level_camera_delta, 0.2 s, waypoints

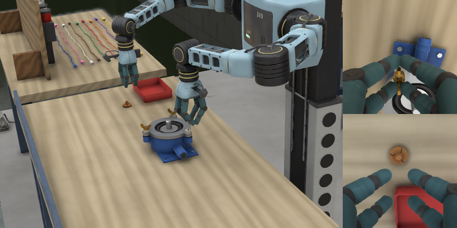R -212 808 2034, 0 100 0, -33 0 94, 17, tips 19 -17 131, 19 17 131, -19 17 131, -19 -17 131. L 14 776 1609, 1 100 0, -87 1 -49, 0, tips 19 6 131, 19 -6 131, -19 -9 131, -19 7 131. Base. Camera 907, -3 42 90, 100 6 0

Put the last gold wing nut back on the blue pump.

R500500500500500500501t500500500i500500500m500500500r500499500 L490511513501488501500t500497498i500506497m500505498r500494498 B500500500
